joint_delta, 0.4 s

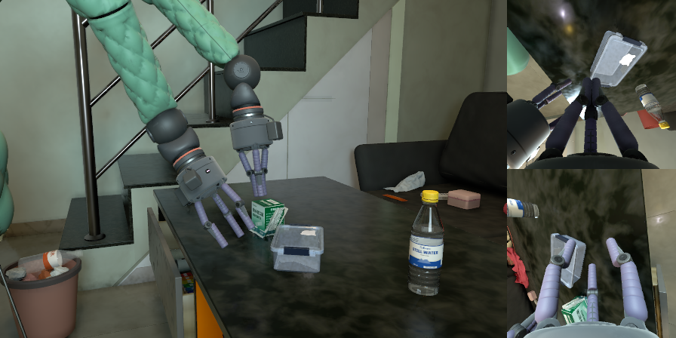R joints -30 67 34 60 -90 48 -16, 595 91 547, 55 -29 -78, -76 -56 -33, 54. L joints 8 42 36 59 -14 34 -53, 642 186 601, 15 -19 -97, 81 59 1, 2. Torso joints 41. Camera 614 -655 807, 2 98 -19, 100 -2 0

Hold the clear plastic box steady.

R472585476413374489458500 L486563471427384486459498
